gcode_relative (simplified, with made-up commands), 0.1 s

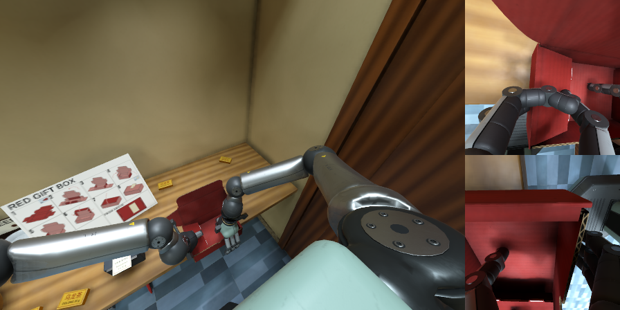R 400 -169 797, 3 17 -99, -100 -4 -4, 97, tips 0 -61 145, 23 54 147, 0 54 147, -23 54 147. L 444 -36 843, 40 -19 -90, -1 -98 21, 44, tips 0 35 150, 23 22 98, 0 -27 147, -23 -25 145. Base. Camera 123 -44 1550, 65 -39 -66, -52 -86 0

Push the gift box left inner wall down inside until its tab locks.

T1 G91 G1 X0.0 Y0.0 Z0.0 A0.0 B0.0 C0.0 S82.3
T2 G91 G1 X0.5 Y-1.1 Z-2.9 A0.5 B0.0 C0.4 S34.1
